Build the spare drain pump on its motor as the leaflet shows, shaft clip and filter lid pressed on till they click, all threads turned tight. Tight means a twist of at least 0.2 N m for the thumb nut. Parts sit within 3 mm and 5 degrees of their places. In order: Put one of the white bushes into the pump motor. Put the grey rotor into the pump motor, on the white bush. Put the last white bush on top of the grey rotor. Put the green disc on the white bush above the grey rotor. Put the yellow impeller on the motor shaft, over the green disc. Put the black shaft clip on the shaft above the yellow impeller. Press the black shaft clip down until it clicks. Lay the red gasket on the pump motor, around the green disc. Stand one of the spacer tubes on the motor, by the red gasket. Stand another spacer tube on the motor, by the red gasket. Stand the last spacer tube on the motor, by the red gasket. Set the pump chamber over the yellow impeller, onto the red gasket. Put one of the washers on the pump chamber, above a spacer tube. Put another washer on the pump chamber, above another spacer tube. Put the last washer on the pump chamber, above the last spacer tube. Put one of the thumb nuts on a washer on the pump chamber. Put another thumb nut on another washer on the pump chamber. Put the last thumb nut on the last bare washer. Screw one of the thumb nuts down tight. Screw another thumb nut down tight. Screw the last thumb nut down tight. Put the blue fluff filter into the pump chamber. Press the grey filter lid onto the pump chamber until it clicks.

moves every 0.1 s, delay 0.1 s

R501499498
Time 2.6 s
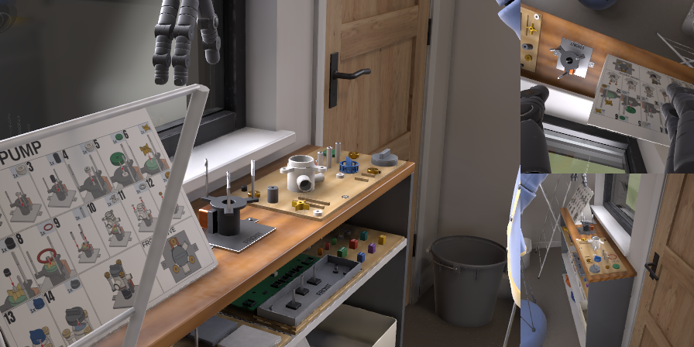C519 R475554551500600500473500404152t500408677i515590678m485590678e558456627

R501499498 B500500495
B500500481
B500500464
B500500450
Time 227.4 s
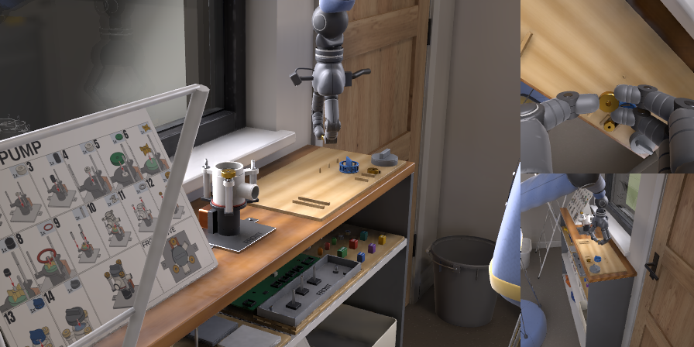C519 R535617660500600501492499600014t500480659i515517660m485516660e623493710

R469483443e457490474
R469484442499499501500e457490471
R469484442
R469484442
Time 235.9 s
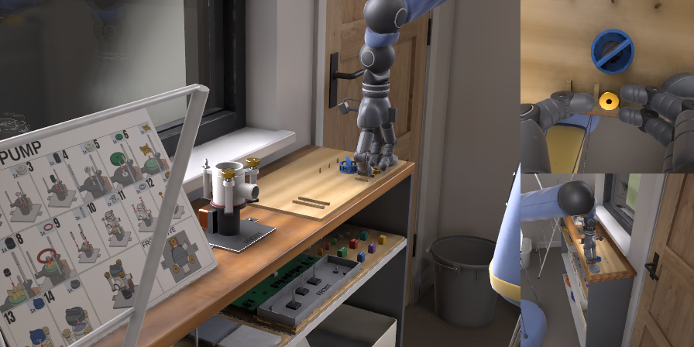C519 R564637668500600500548500587029t500473659i515525659m485525659e645512725

R500501499
hold
Rt500505500i500497501m500497501
R500499499t500506500i500496501m500496501
R500498498t500501500
Ri500496501m500495501
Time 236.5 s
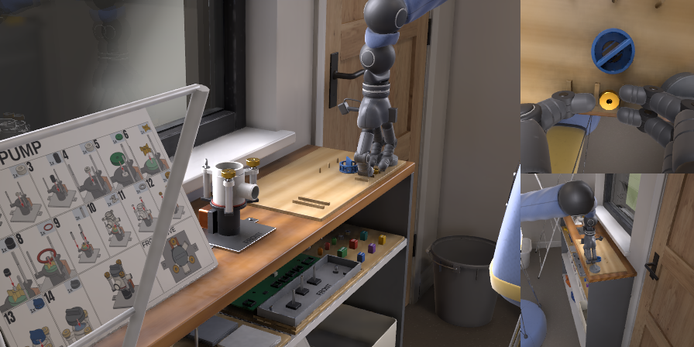C519 R563637667500600500548500587025t500475660i515523660m485523660e645512725

Rt500499499i500495500m500495500
Ri500495500m500495500
Ri500495500m500495500
Ri500495500m500495500
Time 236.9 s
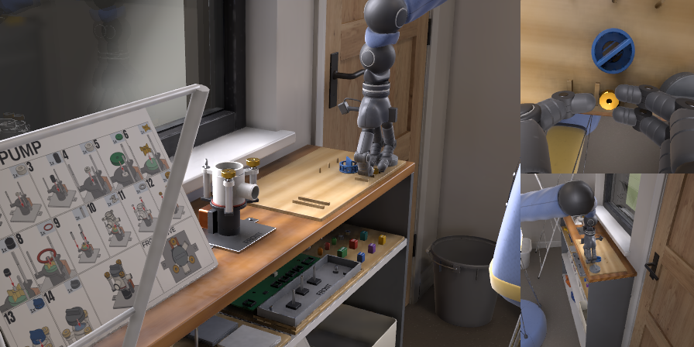C519 R564637668500600500548500587021t500474659i515518660m485517660e645512725

Rt500503499i500499500m500499499
Rt500505498i500499499m500498498
R500499498t500506497i500498498
R500497499
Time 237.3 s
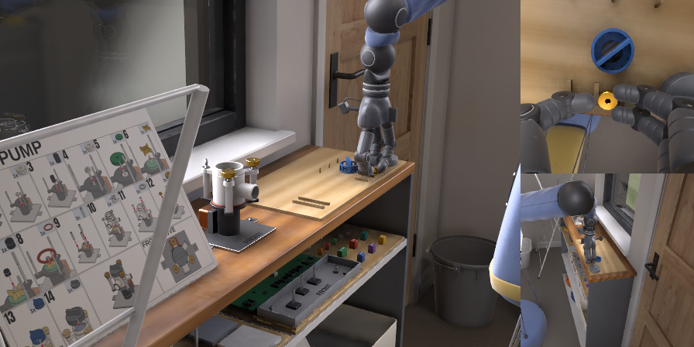C519 R564637668500600500549500587019t500475659i515517660m485516660e645512725

R500495499t500505498m500497498
R500493499
R500491498t500503500i500497499m500496499
R500489498e505495499
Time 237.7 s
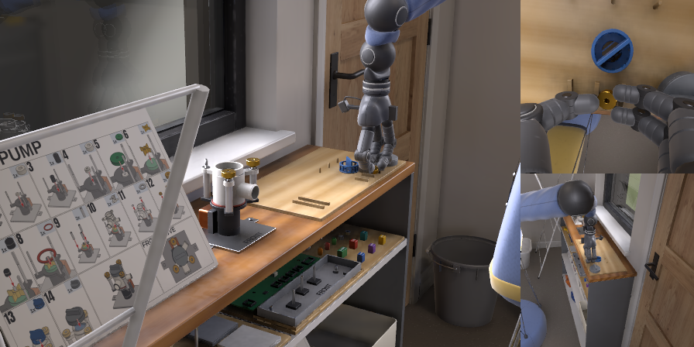C519 R564636668500600500549500587015t500478657i515516659m485515659e645512725

R500488499t500503499e505494498
R500489499t500504498i500497500m500496499e505496499
R500491499e505498500
hold
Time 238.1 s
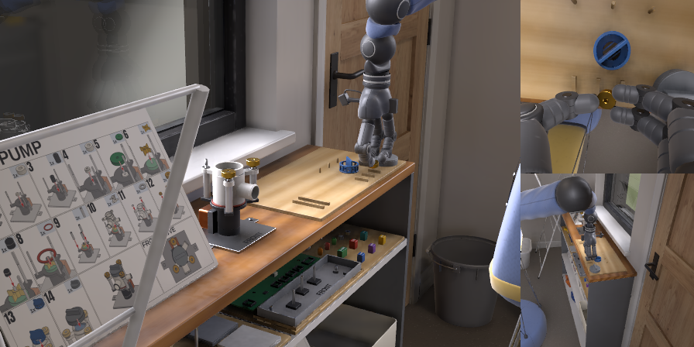C519 R564632668500600500548500587014t500478658i515515660m485515660e647509724

hold
hold
R493498492500499500500
R485498485500498500500
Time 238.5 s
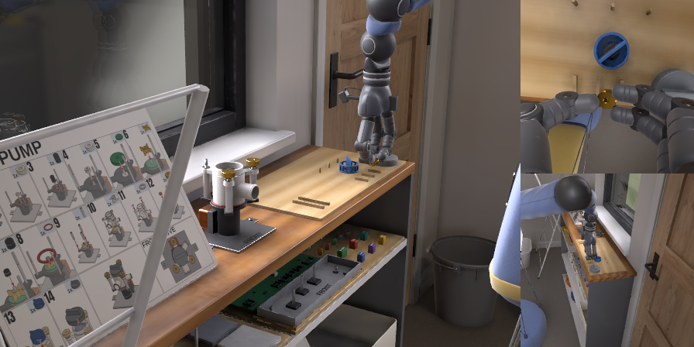C519 R564631668500600500548500587014t500478658i515515660m485515661e647508724

R478498479500497500500
R474499475500496500500e466495491
R473499474500496500500e464494489
R473498475500496501500e465496488
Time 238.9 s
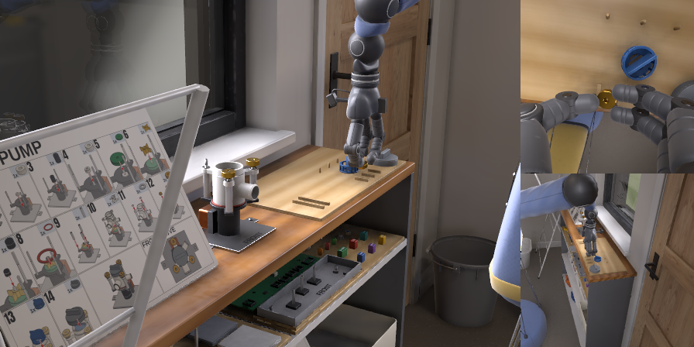C519 R555631660501600500545500589014t500478658i515515660m485515661e634506720

R474498476500495501500
R477500478500495501500
R482503483
R487505487
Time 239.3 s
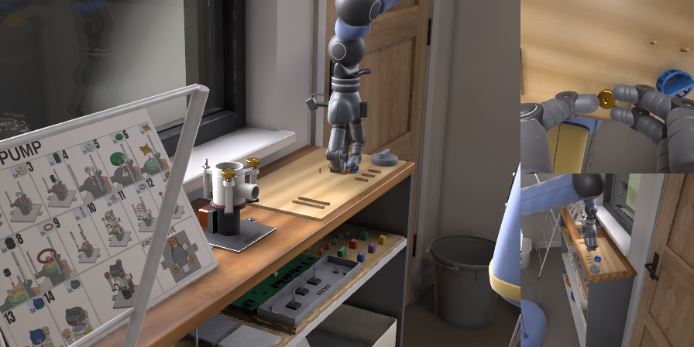C519 R544631650500600500538500592014t500478658i515515660m485515661e619504714

R493507493
R498509497
R501508498
R501506498
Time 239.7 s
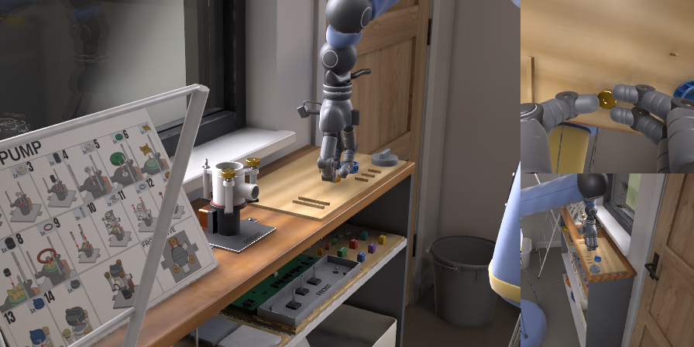C519 R540634647500600500538500593014t500478658i515515660m485515661e614506713

hold
hold
hold
R500499499
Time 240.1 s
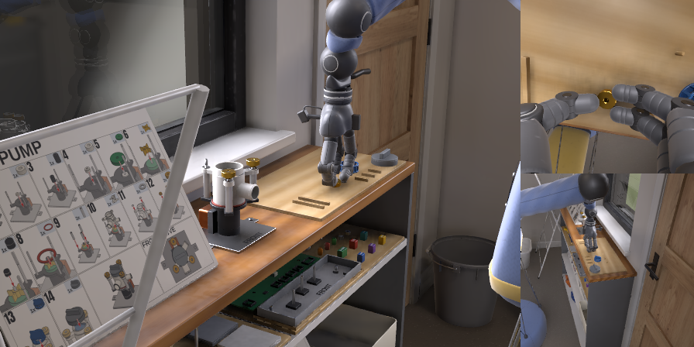C519 R541636647500600500538500593014t500478658i515515660m485515661e613507714

Ri500498499m500497499
Rt500501500i500499500m500499500
Rt500499500i500501500m500501500
Rt500497500i500502500m500502500
Rt500496500i500504500m500504500
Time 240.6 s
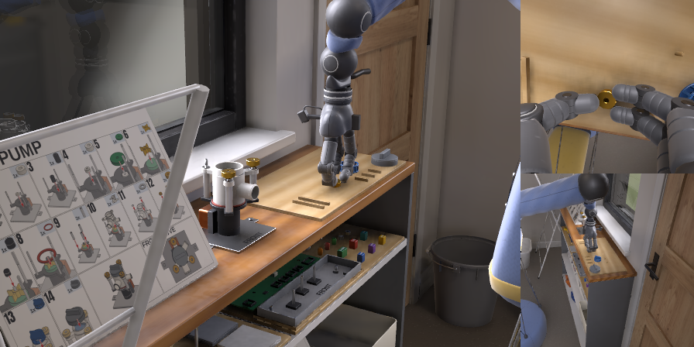C519 R540636647500600500538500593014t500478658i515515661m485515661e613508714

Rt500495500i500505500m500505500
Rt500494500i500510500m500510500
Rt500497500m500509499
Rm500506499
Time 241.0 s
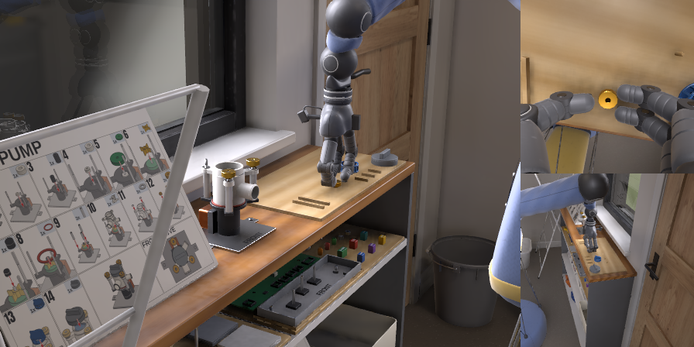C519 R540636647500600500538500593028t500472658i515523661m485523661e613508714

hold
hold
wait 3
R501502498
R501505497e497503500
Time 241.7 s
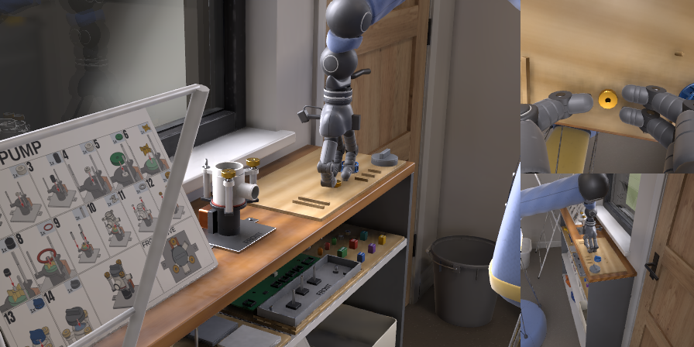C519 R540636647500600500538500593033t500471659i515527661m485527660e613508714

R500506497e497503500
R500504498
R501503499
hold
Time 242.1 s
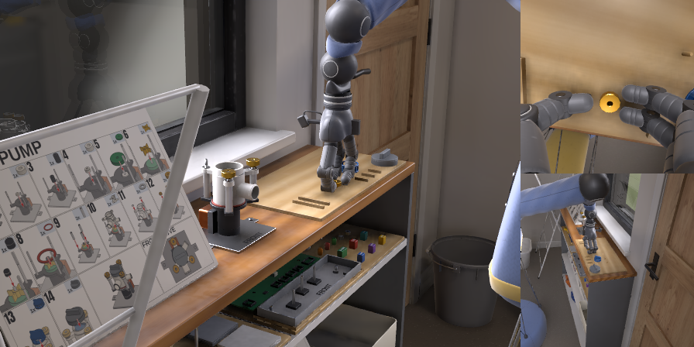C519 R540639646500600500538500593032t500472659i515526660m485527660e612508713

hold
R501499499t500505500i500496500m500496500
R501498499t500506500i500495500m500495500
Ri500495500
R500498498t500503500i500495500m500495500
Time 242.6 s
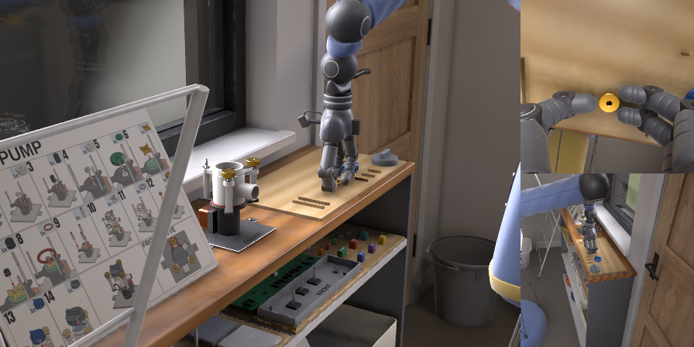C519 R541639646500600500538500593024t500476658i515523660m485523660e612508713

R500498498t500502500i500495500m500495500
Rt500502500i500495500m500495500
Rt500503500i500495500m500495500
Rt500499500i500501500m500495500
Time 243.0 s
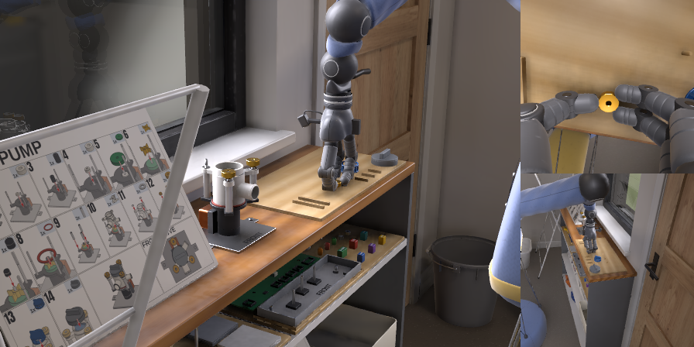C519 R541639646500600500538500593017t500478659i515518660m485517660e612508713

Rt500499500i500499500m500500501
Rt500502499i500498499m500500499
R500497499i500497499m500500499
R500495499m500499499
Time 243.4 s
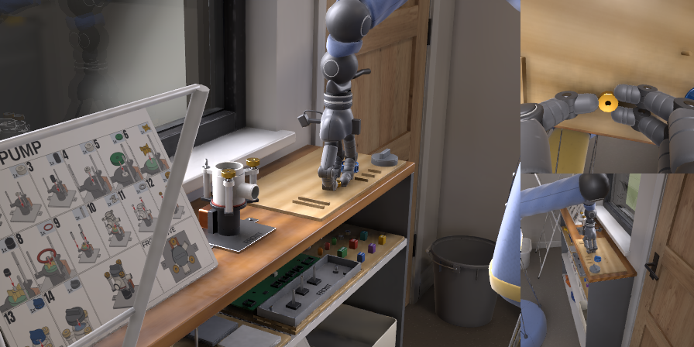C519 R541638646500600500538500593016t500478659i515517660m485516660e612508713

R500493499t500503499i500497499m500498499
R500492498
R500490498
R500488499
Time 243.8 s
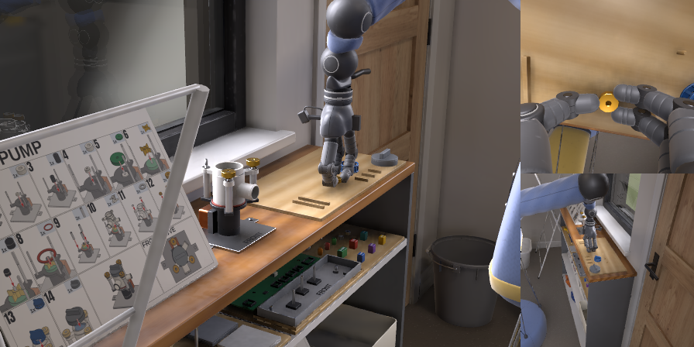C519 R541636646500600500538500593015t500479659i515517660m485516660e613507713

R500488499
R500490498
hold
R500498499
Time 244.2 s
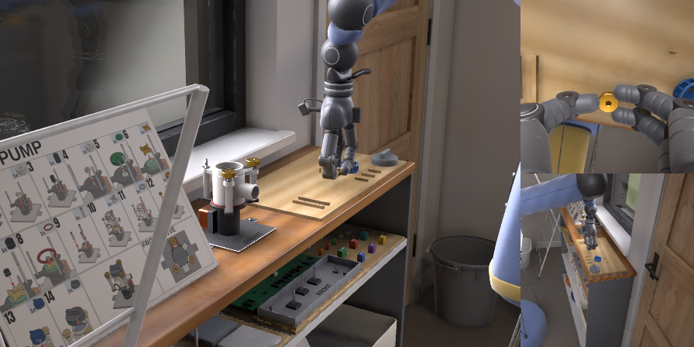C519 R541632646500600500538500593015t500479659i515517660m485516660e614505713

hold
hold
R498491496
R493483492
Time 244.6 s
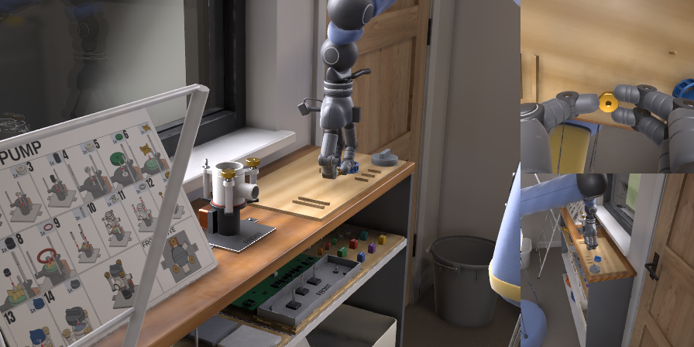C519 R541632646500600500538500593015t500479659i515517660m485516660e614505713

R483479485e487486487
R474478477
R466479470500498499500
R460480465500496500500
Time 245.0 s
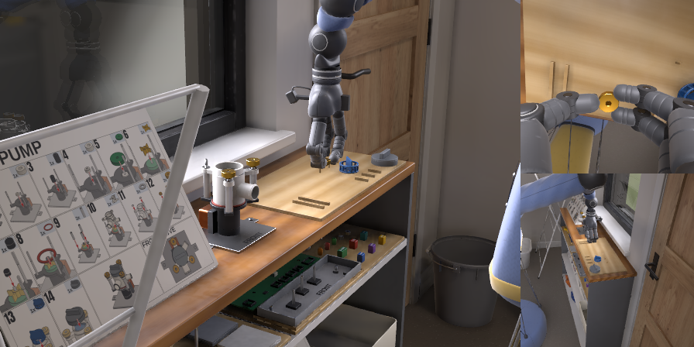C519 R532623639500600500538500593015t500479659i515517660m485516660e609499707

R457480463500496500500e461488470
R456479462500497500500e461487466
R456478462500497501500e463490466
R456479461500497501500e464492465
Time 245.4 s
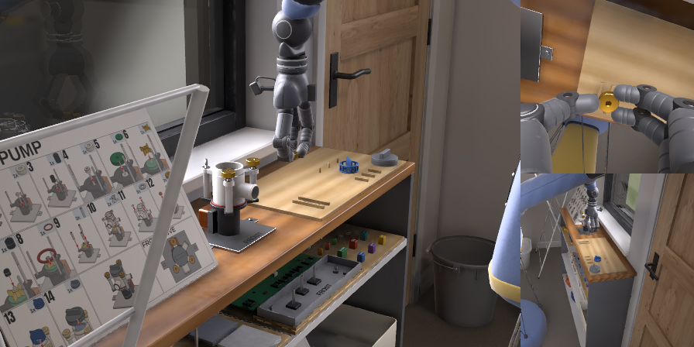C519 R514615623501600500532500595015t500479659i515517660m485516660e592493693

R457479462500498501500t500503499i500497499e465493464
R456479462500498501500t500503498m500497499e466493462
R458481464500497501500e469494462
R461482466500497501500t500504498
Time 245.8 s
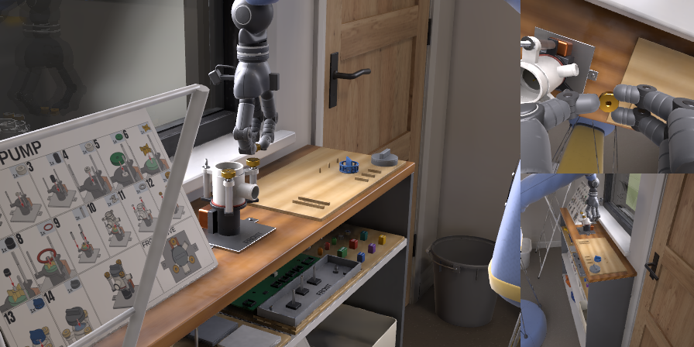C519 R495606607501600500529500596014t500480658i515516660m485516660e576489676

R468485470500497501500t500503499
R474489476500497501500i500496498
R477494480
R479498481i500497499m500498499
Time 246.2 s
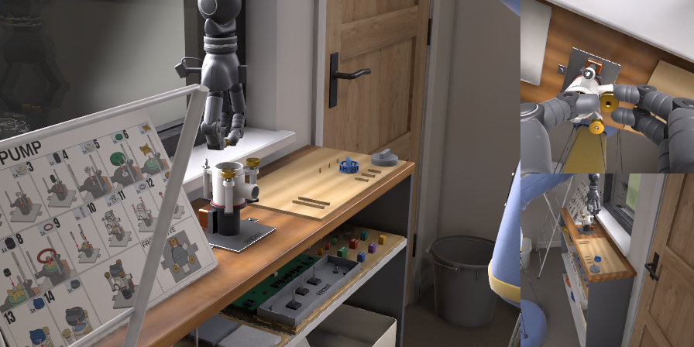C519 R482601595500600500525500597014t500480658i515516660m485516660e566487661

R484505485
R490509490
R496507495
hold
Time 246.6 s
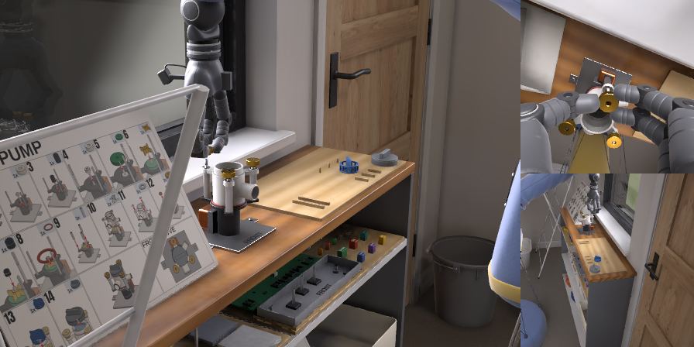C519 R476604590500600500525500597014t500480659i515516660m485516660e560489654

hold
hold
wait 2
R501500499
R502501499
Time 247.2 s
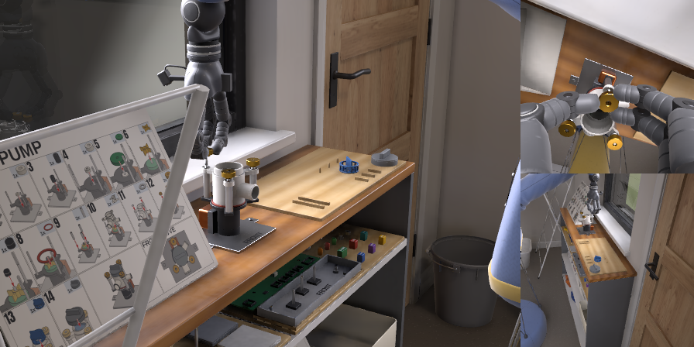C519 R476604590500600500525500597014t500480659i515516660m485516660e560490654

R501502499
R501502499
R501503499
R500504499
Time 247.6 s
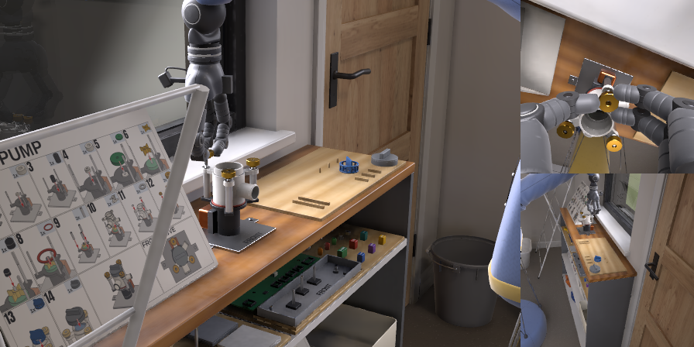C519 R476605590500600500525500597014t500480659i515516660m485516660e560490655

R500505498
R500506498
R500507499i500497499
R500507499m500497500
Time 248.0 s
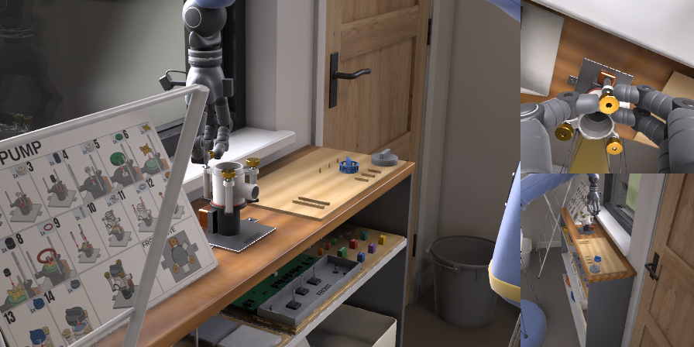C519 R476606590500600500525500597013t500480658i515516660m485516659e560491655

hold
Rm500497499
hold
hold
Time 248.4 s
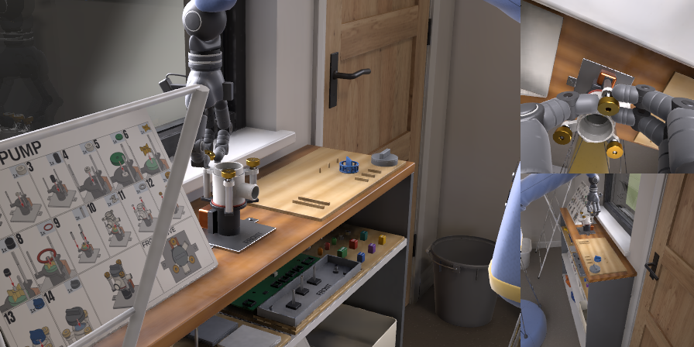C519 R476608590500600500525500597013t500480658i515514659m485516660e559492655

R500500499m500498499
Rt500501500m500499500
Rt500499500i500501500m500501500
Rt500498500i500503500m500502500
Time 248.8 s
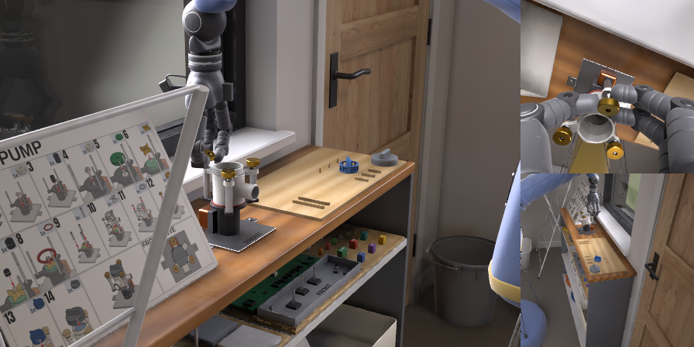C519 R476608590500600500525500597012t500480658i515513659m485516660e559492655

Rt500496500i500505500m500504500
Rt500495500i500505500m500504500
Rt500495500i500508500m500506500
Rt500498500m500505500
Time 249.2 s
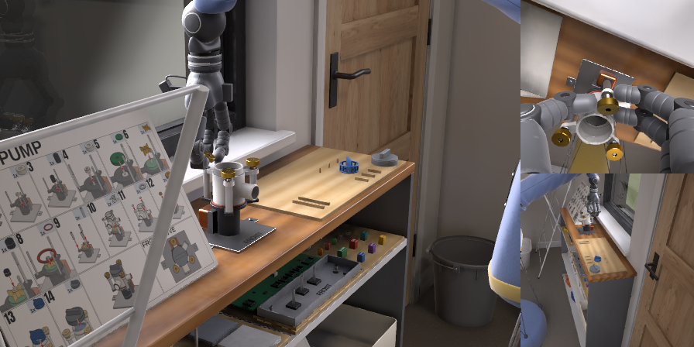C519 R476608591500600500525500597020t500476658i515517659m485519660e559492656

hold
Ri500502500
Ri500501500
R500496498
R500492498i500501500
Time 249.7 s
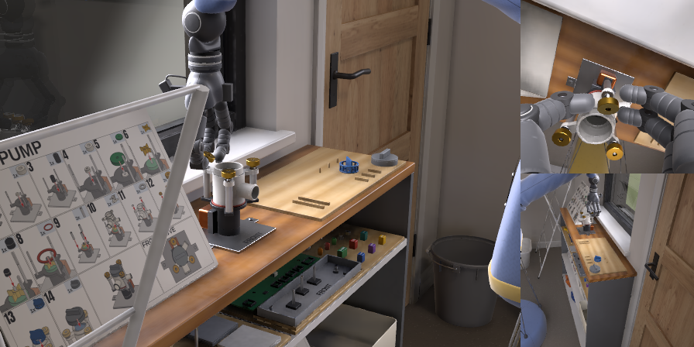C519 R476608590500600500525500597028t500474658i515524659m485524660e559492656

R501488499
R501486499
R500490499
hold
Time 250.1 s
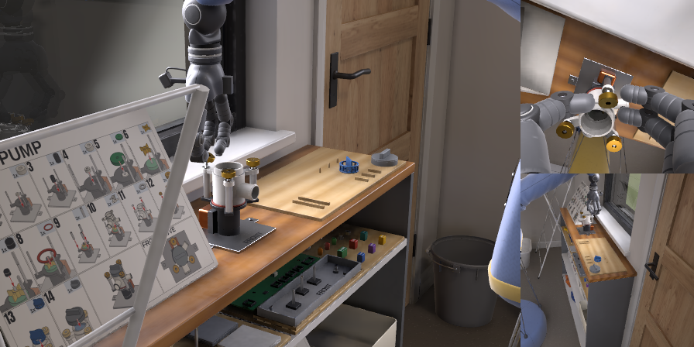C519 R476604590500600500525500597028t500474658i515525659m485524660e560490655

hold
R501500498500500502500t500498500i500502500m500502500
R501500498501500504500
R501500499501500506500
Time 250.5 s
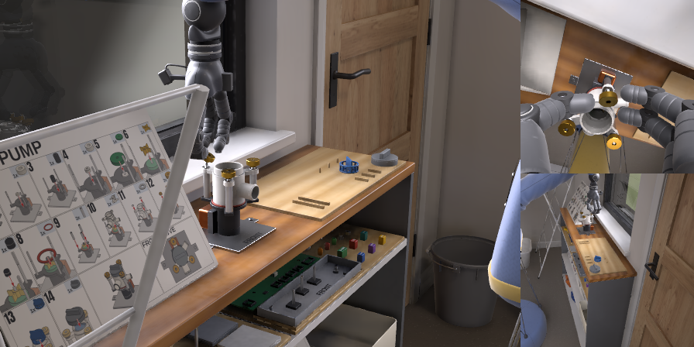C519 R476603590499600500525500597029t500473658i515525659m485525660e561490656

R501500499501500508500m500501500
R502501498501500509500
R502501498502500510500
R501501498502500511500e509498510
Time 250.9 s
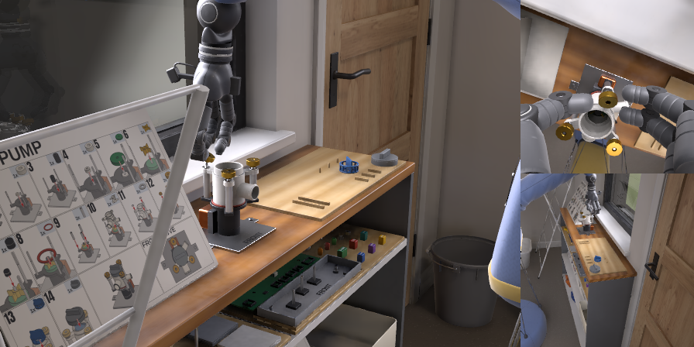C519 R476604590488599502525501597032t500472658i515527660m485526660e564489660

R501501498502500511500
R501502498501500511500
R501502498501500511500
R501502499502500510500
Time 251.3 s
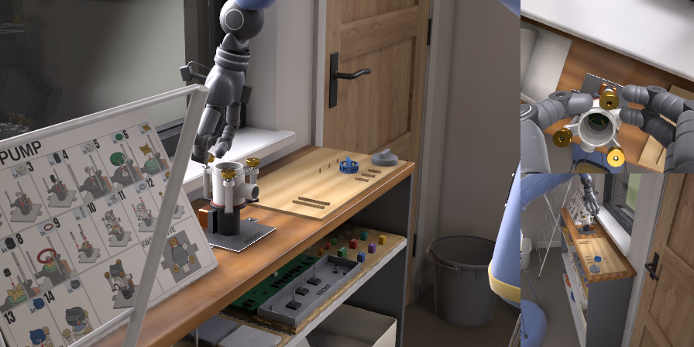C519 R476605590472596504524503597032t500472658i515527660m485526660e567488664

R501501498502500508500
R501501498501500506500
R501500498501500505500
R501500498501500504500
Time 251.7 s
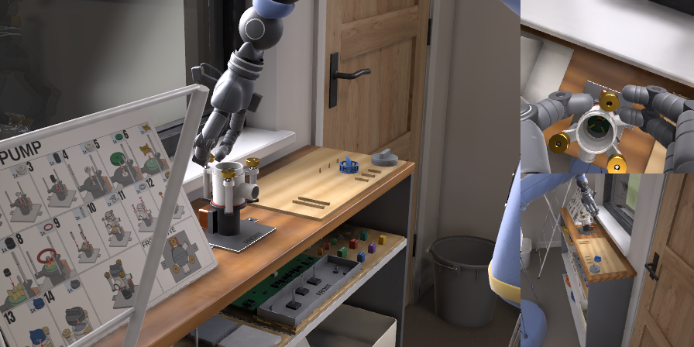C519 R476606590461592506524504597032t500472658i515527660m485526660e569488666

R500500498500500503500
hold
hold
hold
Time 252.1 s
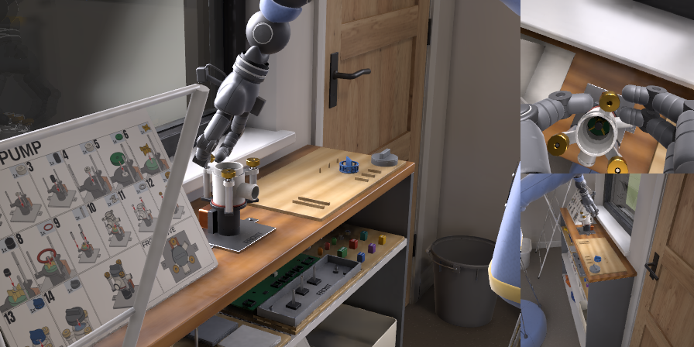C519 R476606590457590506524505597032t500472658i515527660m485526660e569488666

Rt500506500i500496500m500495500
hold
Ri500496500m500495500
Rt500502500i500496500m500495500
Rt500502500i500496500m500495500
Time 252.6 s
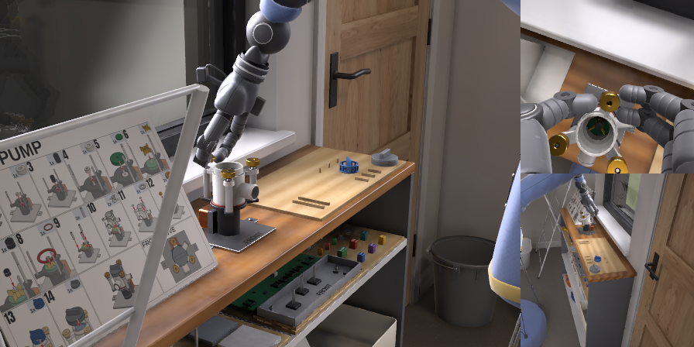C519 R476606590457590506524505597023t500477658i515523659m485522660e569488666

Rt500502500i500496500m500495500
Rt500503500i500496500m500495500
Rt500504500i500496500m500495500
Rt500499500i500496501m500501500
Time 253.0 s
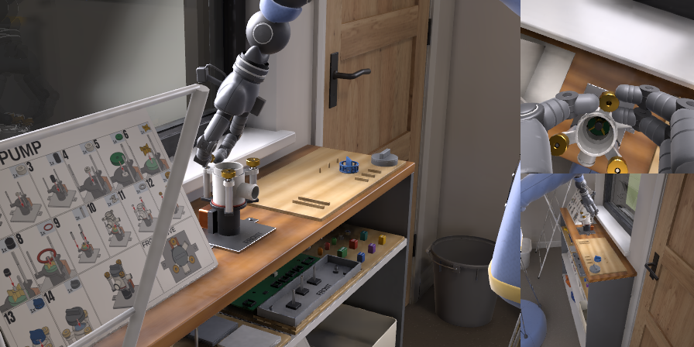C519 R476606590457590506524505597016t500479659i515518660m485517660e569488667

Rt500500499i500501500m500499499
Rt500502498i500499499m500497498
Ri500500499m500497499
Rt500503499i500498499
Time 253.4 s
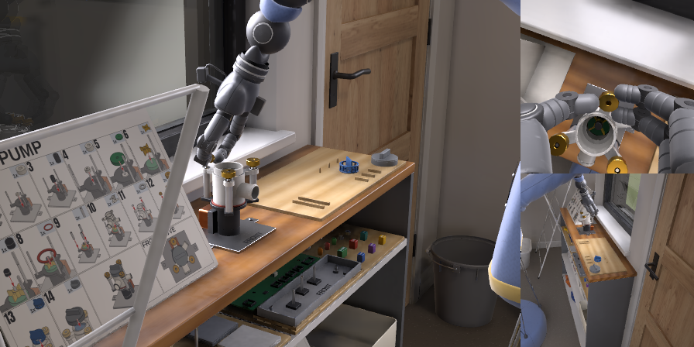C519 R476606590457590506524505597015t500479658i515518660m485516660e569488667

hold
Rm500497499
hold
hold
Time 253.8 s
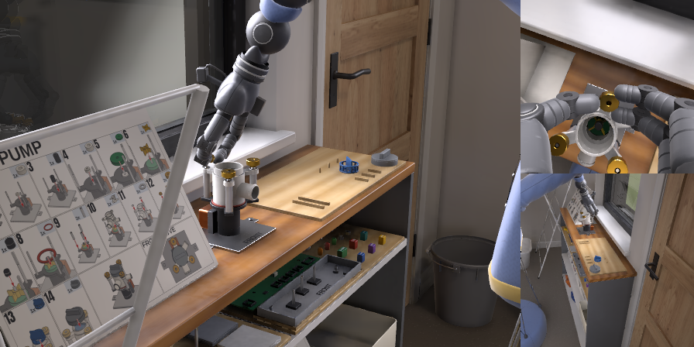C519 R476606590457590506524505597014t500480658i515517660m485516660e569488666

R500499499500500498500
R500499499500500496500
R500499499499500494500
R499499498499500492500
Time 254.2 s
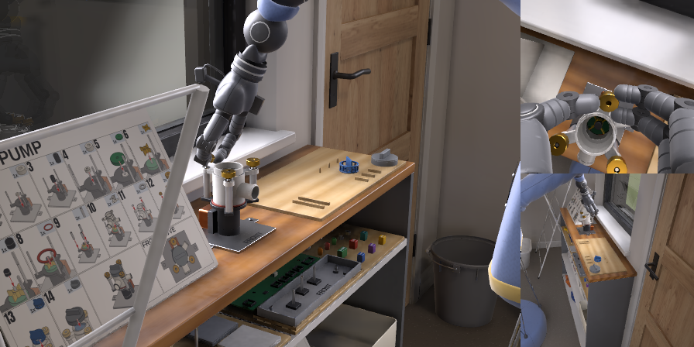C519 R476606590459591506524504597014t500480658i515517660m485515660e569488666

R499498498498500490500
R499498498498500489500
R499498499498500489500
R499499499499500489500
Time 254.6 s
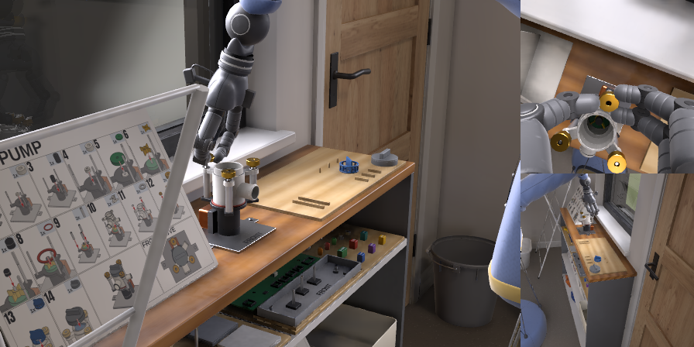C519 R476606590472596503524504597014t500480658i515517660m485515660e567489664

R499499499499500489500
R499499498498500489500
R499499499499500490500
R500499499499500491500e490501486
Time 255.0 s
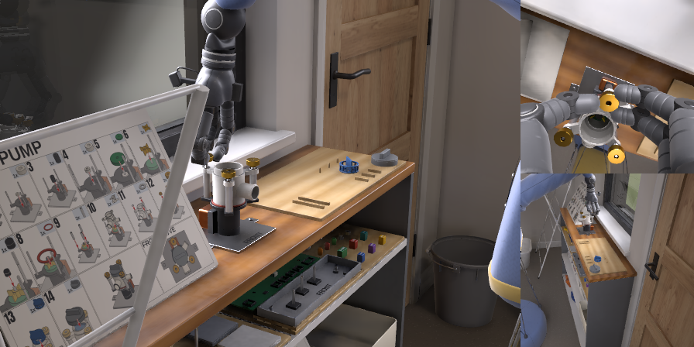C519 R476606590488599501525502597014t500480658i515517660m485515660e563491660

R500499499499500493500
R500498499499500495500
R500499499500500496500
R499499499500500497500
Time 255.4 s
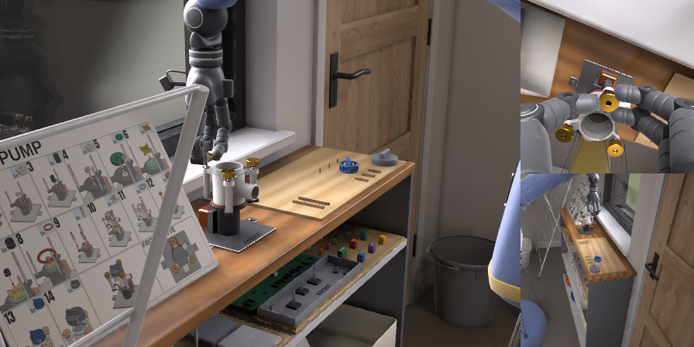C519 R476606590499600499525501597014t500480658i515517660m485515660e560491656

hold
hold
hold
R501500499
R501501499
